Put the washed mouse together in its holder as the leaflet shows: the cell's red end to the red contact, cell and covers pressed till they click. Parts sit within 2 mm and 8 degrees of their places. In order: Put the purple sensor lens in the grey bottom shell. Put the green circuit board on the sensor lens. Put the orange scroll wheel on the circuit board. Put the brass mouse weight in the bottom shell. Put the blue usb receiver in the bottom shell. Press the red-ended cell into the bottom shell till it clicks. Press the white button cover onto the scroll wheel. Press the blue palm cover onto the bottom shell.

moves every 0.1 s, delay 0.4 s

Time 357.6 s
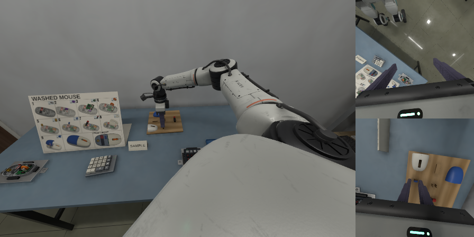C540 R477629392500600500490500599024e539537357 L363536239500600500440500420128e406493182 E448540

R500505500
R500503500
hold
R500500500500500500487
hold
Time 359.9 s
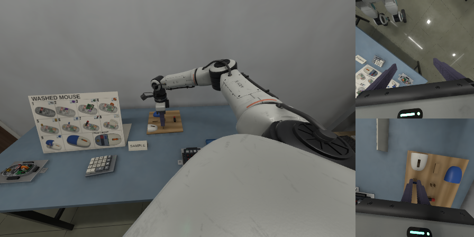C540 R477624393499600500490500599014e540536357 L363536239500600500440500420128e406493182 E448540

R491500452499513500500
R489500444499514500500
R489500442499514500500
R489500446499513500500
R491500456499511500500
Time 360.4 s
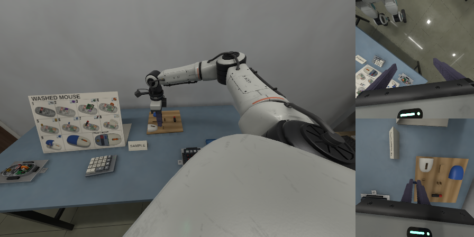C540 R474618376500600501504499600014e544531357 L363536239500600500440500420128e406493182 E448540

R494500468499508500500
R496500481499505500500
R498501491e498497500
R500500497499501500500e500498500
Re501499500
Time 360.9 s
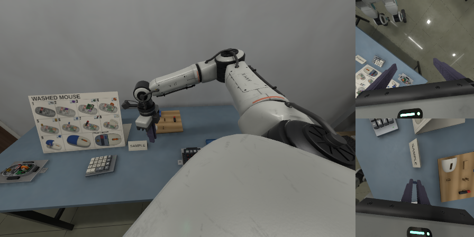C540 R469618350500600501526499597014e541529357 L363536239500600500440500420128e406493182 E448540

hold
hold
B500500501
B503500506
B507500516
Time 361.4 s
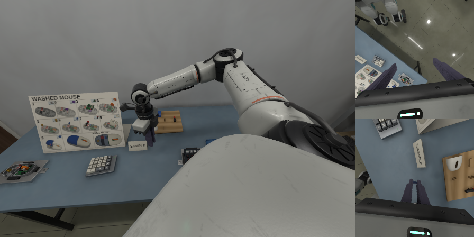C540 R469618348500600500528500596014e540529357 L363536239500600500440500420128e406493182 E448540

R499501500 B512500528
R498501500 L499501499 B516501539
B520501548
R499500499 L499500499 B524501556
B527501564
R499500500 L499500500 B529502570
